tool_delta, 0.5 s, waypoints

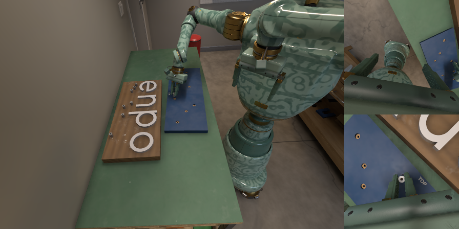R -26 632 770, -20 92 -33, -85 1 53, 15. L 244 364 445, 0 100 0, -75 0 67, 110. Base. Camera 698, -4 73 69, 100 6 0

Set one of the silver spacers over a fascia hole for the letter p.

R494500515487500495485 L500500500 B500500500
